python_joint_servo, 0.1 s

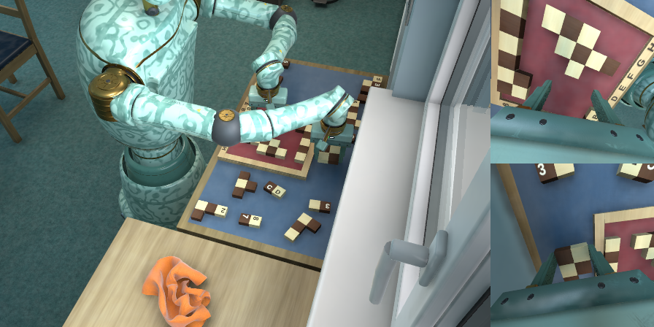R joints 100 6 -91 48 120 -105 -20, 652 -72 63, 0 -1 -100, -99 -10 0, 58. L joints 87 18 -80 108 119 -123 50, 439 24 58, 0 0 -100, -99 -15 0, 76. Torso joints 213. Base. Camera 756 -946 1100, -25 58 -78, 94 33 -5
right.servo_j([1.748, 0.099, -1.581, 0.842, 2.103, -1.836, -0.348])
right.gripper.move(0.058)
left.servo_j([1.522, 0.309, -1.397, 1.893, 2.076, -2.151, 0.871])
left.gripper.move(0.076)
torso.move(0.213)
base.move(0.000, 0.000, 0.000)

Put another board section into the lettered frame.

right.servo_j([1.762, 0.161, -1.571, 1.055, 2.109, -1.872, -0.530])
right.gripper.move(0.049)
left.servo_j([1.549, 0.479, -1.410, 2.050, 2.101, -2.113, 1.101])
left.gripper.move(0.075)
torso.move(0.212)
